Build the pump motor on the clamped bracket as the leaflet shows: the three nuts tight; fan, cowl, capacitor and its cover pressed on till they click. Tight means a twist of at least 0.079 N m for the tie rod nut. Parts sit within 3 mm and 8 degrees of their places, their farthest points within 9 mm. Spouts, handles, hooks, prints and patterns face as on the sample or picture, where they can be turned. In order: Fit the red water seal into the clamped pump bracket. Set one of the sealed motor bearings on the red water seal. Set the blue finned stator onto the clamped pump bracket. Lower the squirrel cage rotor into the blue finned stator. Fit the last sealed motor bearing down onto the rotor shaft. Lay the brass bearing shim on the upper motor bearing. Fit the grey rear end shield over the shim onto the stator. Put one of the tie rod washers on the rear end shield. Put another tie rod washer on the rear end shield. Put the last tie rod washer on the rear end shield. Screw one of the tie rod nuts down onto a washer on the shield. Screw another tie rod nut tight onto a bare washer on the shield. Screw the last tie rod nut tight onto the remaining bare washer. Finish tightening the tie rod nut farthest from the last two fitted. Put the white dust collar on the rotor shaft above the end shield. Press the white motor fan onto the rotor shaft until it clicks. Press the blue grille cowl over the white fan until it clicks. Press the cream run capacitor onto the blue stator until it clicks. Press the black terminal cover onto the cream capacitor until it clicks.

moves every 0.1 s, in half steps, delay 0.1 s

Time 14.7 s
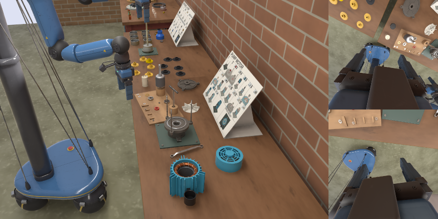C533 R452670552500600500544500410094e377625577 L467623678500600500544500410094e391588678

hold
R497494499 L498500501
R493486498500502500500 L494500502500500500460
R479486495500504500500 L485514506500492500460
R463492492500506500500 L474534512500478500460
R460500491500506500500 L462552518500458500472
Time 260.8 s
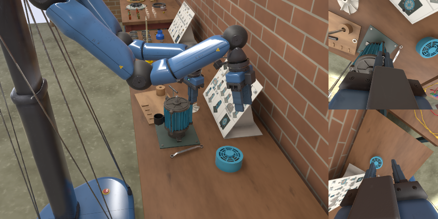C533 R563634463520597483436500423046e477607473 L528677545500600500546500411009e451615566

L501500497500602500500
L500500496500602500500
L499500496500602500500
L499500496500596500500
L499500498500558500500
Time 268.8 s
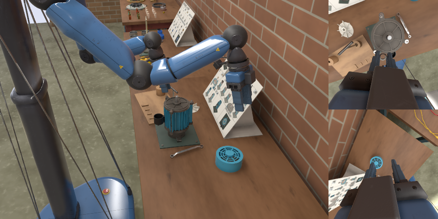C533 R563634463520597483436500423046e477607473 L500664547523597491464500407021e412630577

L552482472
L530498484
L514508493
hold
R498498501
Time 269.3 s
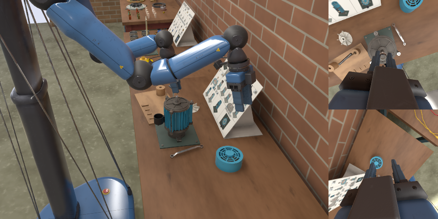C533 R563634463520597483436500423046e477607473 L510662541523597490464499407021e424627572

hold
hold
L500508500502502499500
L500516500
L500522500
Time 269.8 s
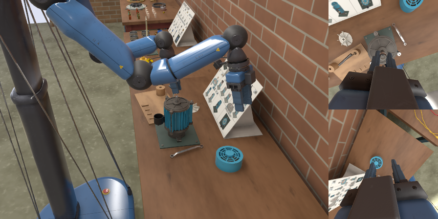C533 R563634463520597483436500423046e477607473 L510663542523597491463500407021e424627572

L500524500
L498522501
L500520500
L500528500
L498534501
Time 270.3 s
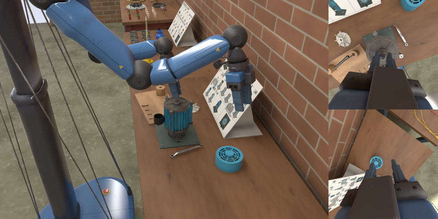C533 R563634463520597483436500423046e477607473 L511669541523597491463500407021e423627573

L498528501
L498522501
L498518501
L496516501
hold
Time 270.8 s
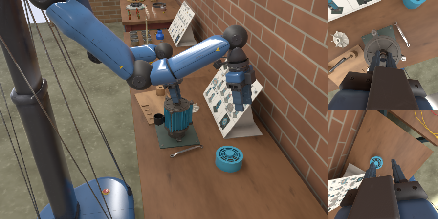C533 R563634463520597483436500423046e477607473 L511674541524597491463500407021e422628573

hold
hold
L498508501
L498504501501500502510
L498502501501500502508
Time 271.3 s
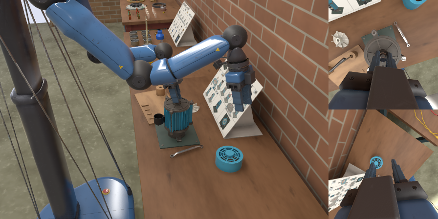C533 R563634463520597483436500423046e477607473 L511674541524597491463500407021e422628573

L498500501
hold
hold
hold
hold
hold
